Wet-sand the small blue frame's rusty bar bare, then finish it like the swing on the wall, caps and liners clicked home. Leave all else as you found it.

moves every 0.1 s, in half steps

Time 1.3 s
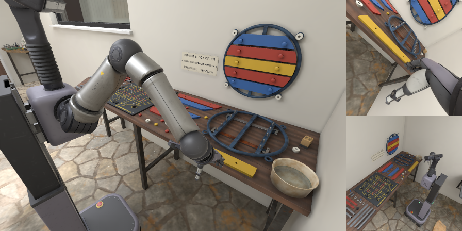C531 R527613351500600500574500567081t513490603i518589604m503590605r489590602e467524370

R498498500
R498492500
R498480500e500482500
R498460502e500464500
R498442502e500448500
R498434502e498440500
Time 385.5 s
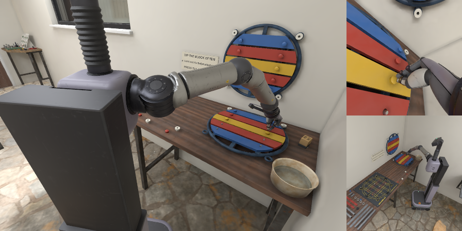C531 R625628432500600500588499547000t513535604i520541605m505541605r492535551e552541391

R478498504500496500500t500502499i500501500m500501500
R445500513500486500500t500492500i501510501m501511501r500500502
R405500525500476500500t500481501i502522502m501521501r500499504
R371500536500466500500t500478500i500523500m500523500r500499504
R347498541500460500500t500484500i500519499
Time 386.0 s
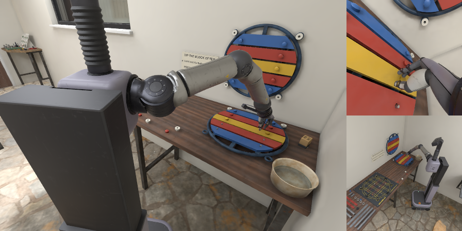C531 R614628435500600500583499556026t513520605i521557609m506559606r492534554e550533391

R335500543500458500500i499512497
R331500544500456500500i500505498
R331502544498456500500
R332500546498456502500
R332502546498456502500
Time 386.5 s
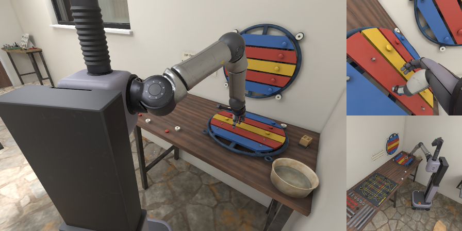C531 R582629444501600500563499578042t512512605i520567605m505567605r492534555e543522396

R332502546500456502500
R331502544500456502500
R331502544500456500500
R331502544500456500500
R329502544500456500500
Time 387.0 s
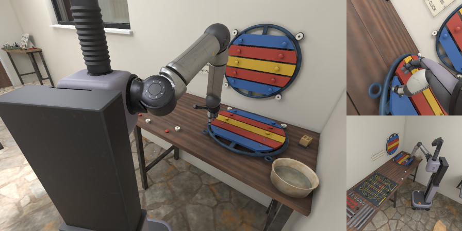C531 R549629453501600500537500593042t512512605i520567605m505567605r492534555e533516406

R331502544500456502500
R331502544500454502500
R331502544500454502500
R331502544500456500500
R331502544500456500500
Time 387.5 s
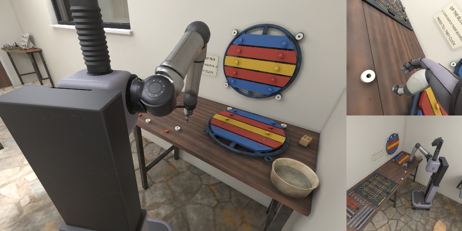C531 R516630462500600500508500600042t512512605i520567605m505567605r492534555e518515417

R329502544500456500500
R331504544500456500500
R332502546500456502500
R331504544498456502500
R337502543500458502500
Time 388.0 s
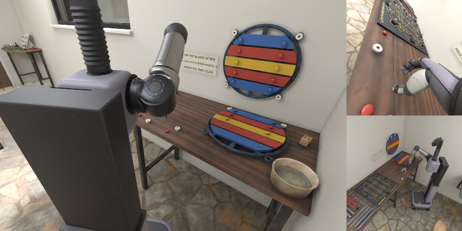C531 R483631471500600500478500597042t512512605i520567605m505567605r492534555e499517426

R351504538500460500500
R378514530500464500500
R411530522500470500500
R445534513500478502500
R474526505
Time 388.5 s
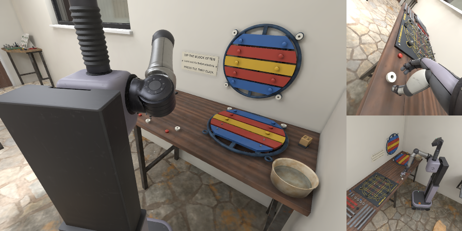C531 R460635477501600500456501590042t512512605i520567605m505567605r492534555e489524430

hold
hold
R498500498500498500500
hold
hold
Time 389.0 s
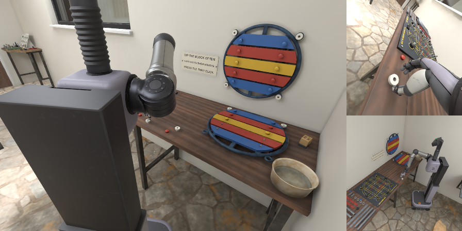C531 R459636478500600500453500588042t512512605i520567605m505567605r492534555e490526431

hold
R498510498
R498522500t500506500i500496500m500496500
R498530500t500512500i500488500m500488500
R498530500t500506499i499498500m500498499
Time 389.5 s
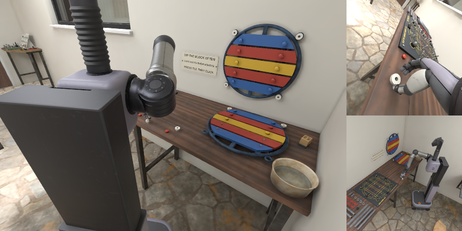C531 R459639478500600500453500588033t512517605i520562605m505562605r492534555e489528432

R498526500t500502500i500498500m500498500
R498518498t501500500i500499500m500499500
Rt501508498i500494499m500494499r500500499
R500504500t500502500i500497500m500497500r500501500
Rt500503500m500499500
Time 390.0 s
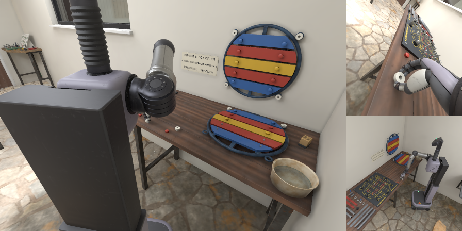C531 R459643478500600500453500588025t513521604i520559605m505558605r492534555e489532433

Rt500510498i499496499m500496499r500500499
Rt501518495i499492498m500493497r500500497
R498500498t502519494i499491498m500491497
R498496498t502519494i499490498m500491497r500500498
R500488498r500500498
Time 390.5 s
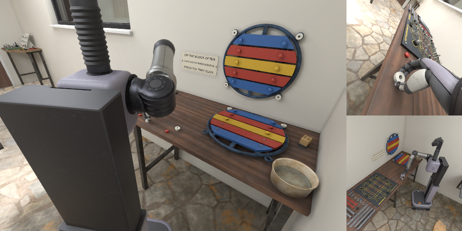C531 R459643478500600500453500588023t513523604i520558605m505558605r492534552e489532433

R511472494498504498500t501512497i499493498m500494498r500500498
R528456488498508498500r500500498
R560458476495512497500r500500498
R593470463493514497500t502513497r500500498
R625484451491518498500
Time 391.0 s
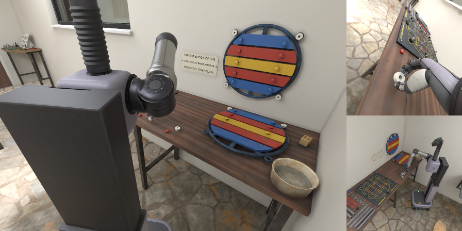C531 R466637475501600498457503590023t513522604i520558605m506558605r492534549e493525430

R644490445491518498500
R655492439491520498500r500501499
R657492436491520498500
R658492434489520496500
R659492436489520496500
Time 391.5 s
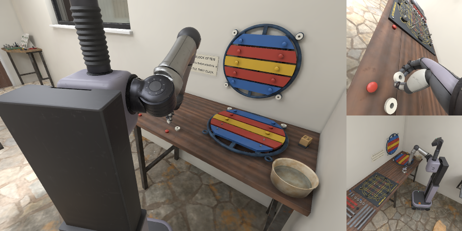C531 R496635464502600492470508595023t513522604i520558605m506558605r492535548e515520422

R659492436489520496500r500501499
R659492436489520498500
R659492436489520496500
R655492437491520496500t501515495i498492498m499493498
R639494442491518496500t502517495i498491498m499492498
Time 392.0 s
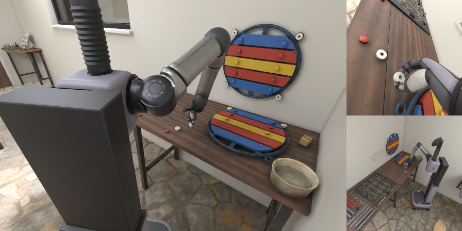C531 R528633451502599485483516597023t513522604i520558605m505558605r492536547e537520404

R615496453493516497500t502519494i498490498
R577506466m500492497
R542516484t501516496i499491498m500493498
R515516493498502498500t500512497i500492498m500495498
R502510500
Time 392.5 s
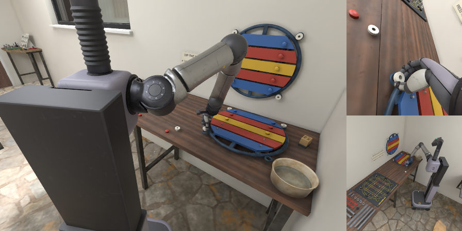C531 R544635445502598482490518598023t513522604i519558605m505557605r492536547e545523393

hold
Rt501513496i499493498
hold
hold
hold
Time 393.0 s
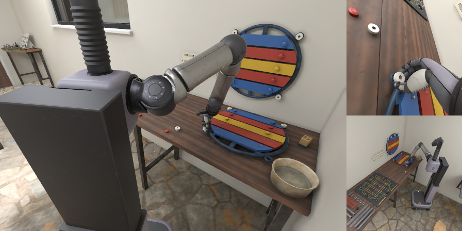C531 R544635445502598481491519598023t513522604i520558605m505557605r492536547e545524394

hold
R498498500
hold
hold
R500504502
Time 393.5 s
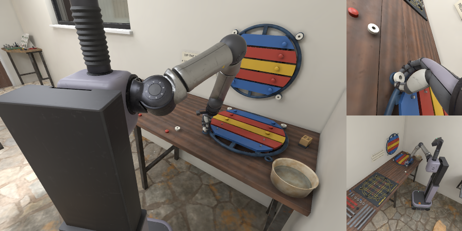C531 R544635445502598481491519598023t513522604i520558605m505557605r492536547e545524394

R501510504
R501512504
R500510502
R498506502502500502500
R499504504506500501500
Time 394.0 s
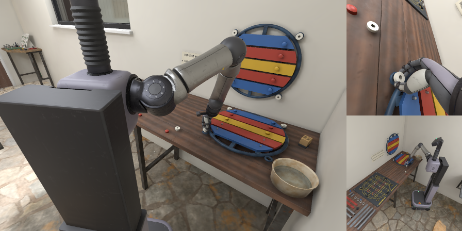C531 R545637446502598481490519598023t513522604i520558605m505557605r492536547e545526395

R498502500516500501500
R499502496525500501500
R499502494529500502500t501515496
R498504492529500502500t501517495i499492498m500494498
Rt501519495i499491498m500493498
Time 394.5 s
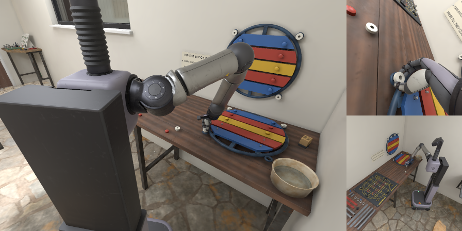C531 R545638445501600495490505599023t513522604i520558605m505557605r492536547e550529387

Rt501519494
R498500500504500501500t501516495i499492498m500494498
Rt501513497i499493499m501495499
Rt501514496i499493498m501494498
Rt501516496i498492498m500493498
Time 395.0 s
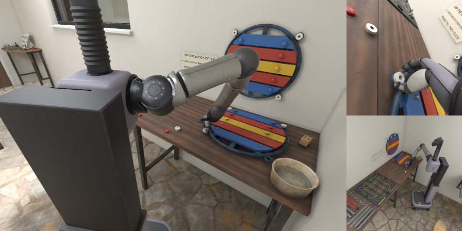C531 R545638445500600500490500600023t512522604i520558605m506557605r492536547e552532383

Rt501510498i499495499m500496499
R498500500t500503500i500498500m500499500
R498502500t500499500i501501500m500501500
R498504500t500499500i500503500m500503500
Rt500498500i500504500m500504500
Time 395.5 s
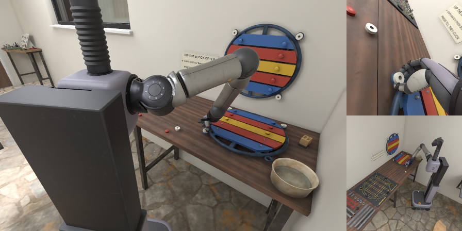C531 R545639445500600500490500600027t512519605i521559605m505559605r492536547e552532383

Rt500497500i500505500m500505500
R498498500t500495500i500504500m500504500r500499504
R498484498r500498505
R498474498t500506500i499495500m500495500r500498508
R498476498t500507500
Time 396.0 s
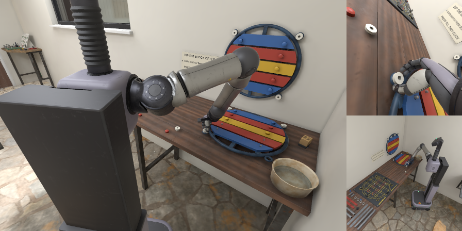C531 R545638445500600500490500600036t512515605i520564605m506564605r492534551e552531383

Rm500495500
R498496498t500506500i500495500m500494500
Ri500495500m500495500
Rt500505500i500495500m500494500
Rt500505500i500495500m500494500
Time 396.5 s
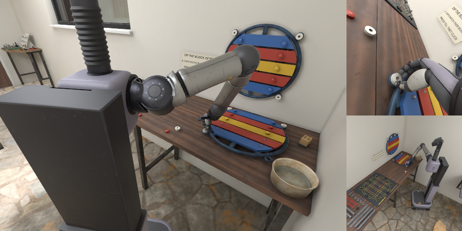C531 R545636445500600500490500600016t512525605i520554605m505553606r492534556e552530382

Rt500505500i500495500m500494500
Rt500504500i500495500
R498504500t501505498i500497499m500497498
R498510500t500502500i500498500m500499500
R498526500
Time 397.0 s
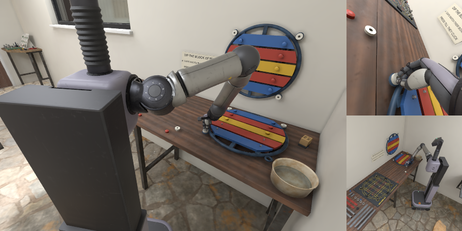C531 R545636445500600500490500600003t513532604i520548605m505547605r492534556e552530383

R498536500
R500540498t500505498i500498499m500499499
R500534498t501510497i500496499m500497499r500500498
R502506500
R502480500t502507498i499498499m500499499r500500497
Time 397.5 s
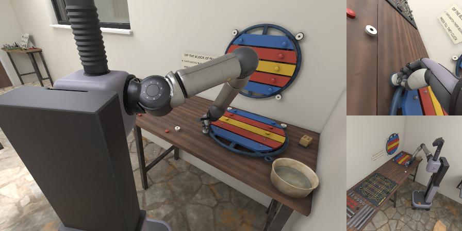C531 R544637445500600501490499600001t511532604i520546605m505545604r492534555e552531384

R502474500t502505499m500501500
Rt500496501i500504501m500504501r500500502
R495480497i501503501
Rm500502501
hold
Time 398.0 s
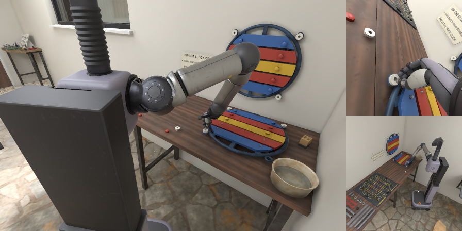C531 R544634445500600500490500600003t512532604i520547605m505548605r492534555e551528382

hold
hold
hold
R460500506500496500500t500491500i500509500m500509500
R421504512500490500500t500486500i500513500m500513500
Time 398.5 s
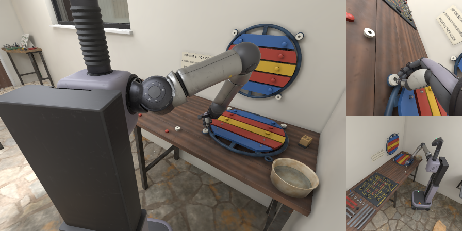C531 R544634445500600500490500600007t512530604i520549605m505549605r492534555e551528382

R373508519500484498500
R345510521500480498500
R327512522500476500500
R321512521500476500500
R325512521500476502500
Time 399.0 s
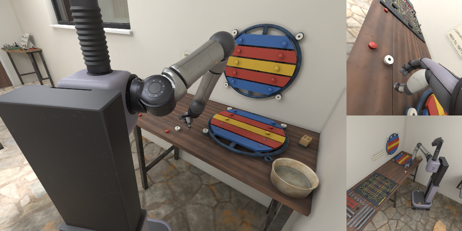C531 R519635449500600500479500598030t512518604i520560605m505561605r492534555e537522406

R334512519500478500500
R364514515500482500500
R400514510500486500500
R440510504
hold
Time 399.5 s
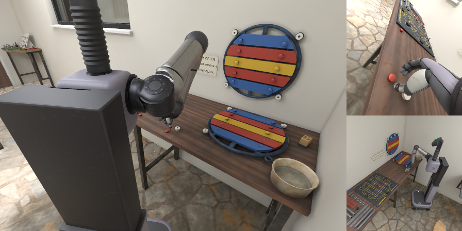C531 R491638453501600500466500594030t512518604i520560605m505561605r492534555e519524421

hold
hold
hold
R498510498
R499520496
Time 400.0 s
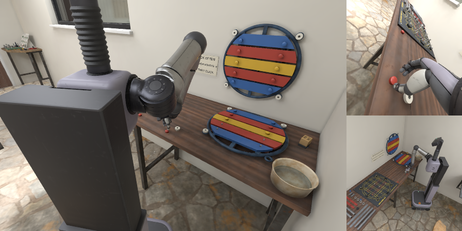C531 R489639453500600500465500594030t512518604i520560605m505561605r492534555e519524422

R499530496
R499530496t500504500i500497500m500496500e512532508
R498526498t500505500i500496500m500495500e509528506
R498518498i500496500m500495500e507520505
Rt500504500i500496500m500495500
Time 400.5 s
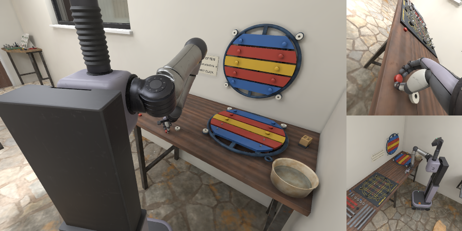C531 R489644452500600500465500594022t512522604i520557605m505556605r492534555e520530424

Rt500504500i500496500
Rt500499500i500501500m500499500
Rt501504499i499499500m500498499r500500499
Rt501509498i499497499m500496498r500500497
Rt501507498
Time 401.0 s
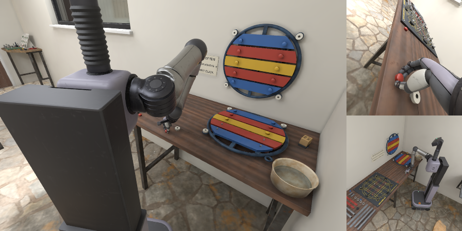C531 R489645452500600500465500594018t513524604i520555605m505554605r492534555e520530424

R498496498t500504499i500498499m500497499
R500488498t500505499i500497499r500500498
R509466496500510500500t500507498m499496499r500500498
R525448493500520500500r500500498
R556446485500532500500t501509498i499496500m500495499r500500498
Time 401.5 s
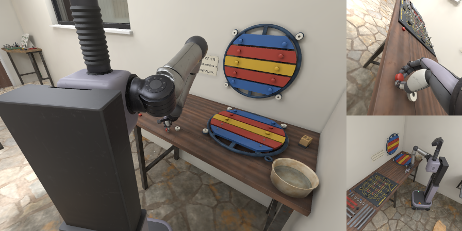C531 R491641452500600500469500595016t513525604i520554605m505553605r492534551e520526422

R587456477500538500500i499496499m500495498r500500498
R622470468500544500500i499495499r500500498
R643478461500548500500t500510498i500494499m500494498r500501498
R655482457500550500500t500510497
R658484454498552500500t500511497
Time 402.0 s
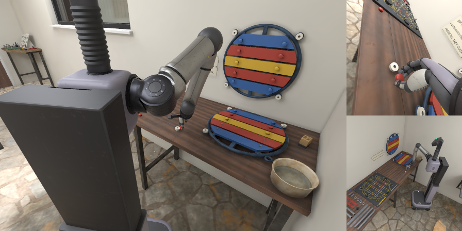C531 R511635447500600501494499600015t512525604i520553605m505552605r492534548e532519409

R660486454500552500500t501513496i499494498m499493497r500501499
R660486456500552500500t501511497
R662486456500552498500t501510497i499495498m500494498
R662484456498552498500
R662484456498552498500t502512497m500494498r499501500
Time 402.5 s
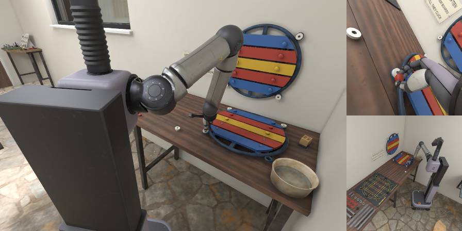C531 R546632438500600500533500595015t512525604i520553605m505552605r492536547e542517393

R660484456500552500500t502513496i499495498
R660484456500552500500
R662484456500552498500i499494498
R663484457500552498500m500493497
R663482457500552498500
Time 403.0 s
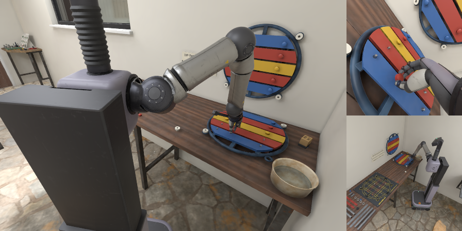C531 R579629429499600500564500577015t513526604i520553605m505552605r491537547e546518384

R661482458500552498500
R659484456500550498500
R643484461500546498500
R620488468500538498500
R577498479500526498500
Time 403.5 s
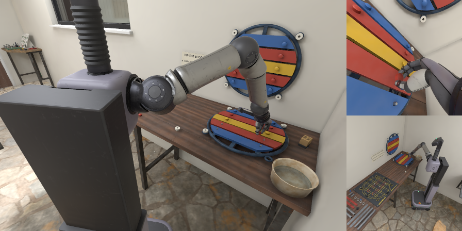C531 R607627422499600500584501555015t513526604i520553605m505552605r491537547e550525383

R540510488
R513512495
hold
hold
hold
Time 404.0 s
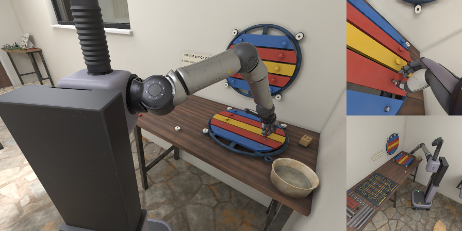C531 R614628420500600500588500547015t513526604i520553605m505552605r491537547e551528384

hold
R497510496
R497520495
R497526495
R497524496
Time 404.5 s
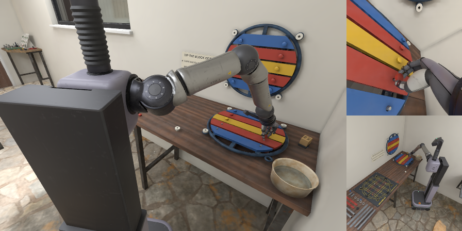C531 R614631419500600500588500547015t513526604i520553605m505552605r491537547e551530384

R498520498
R496516501
hold
hold
R498500500
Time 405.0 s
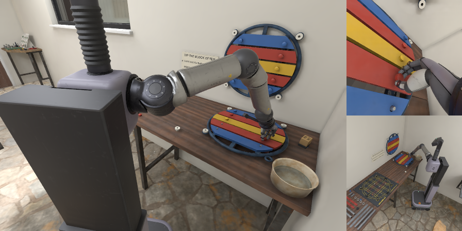C531 R614634419500600500588500547015t513526604i520553605m505552605r491537547e552533384

hold
hold
R498500500t501510497i499495499m500495498
R498502500t500503499i500498499m500498499
Rt500499500i500501500m500501500
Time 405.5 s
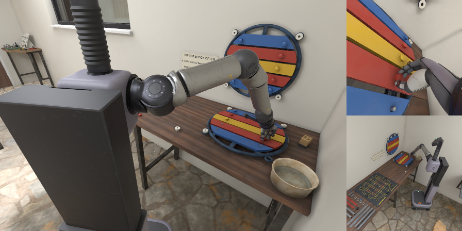C531 R614634419500600500588500547015t513525604i520553605m506552605r491537547e552533384

R496502501t500498500i500502500m500502500
Rt500497500i500504500m500503500
R496496501t500496500i500505500m500504500
R498480500t500496500m500506500r500499504
R500466500500502500500t500505500i499497500m500495500r501497509
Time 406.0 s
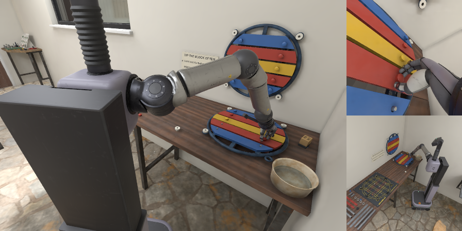C531 R614634419500600500588500547025t512520604i521559605m506558605r491536548e552533384

Rt500505500i499496500m500495500
Rt500505501
Rt500504500i500497500m500494499r500500501
R498498500t500504500i500497501m500495500
Rt500506500i500497501m500495500
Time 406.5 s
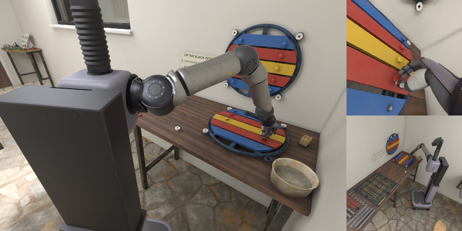C531 R614631419500600500589500547012t512527605i520554605m506549605r492534555e551530384

Ri500495500m500495500
Rt500505500i500494500m500495500
Rt500506500i500494500m500495500
R498504500t500506500i500494500
R498512500t500502500m500499500
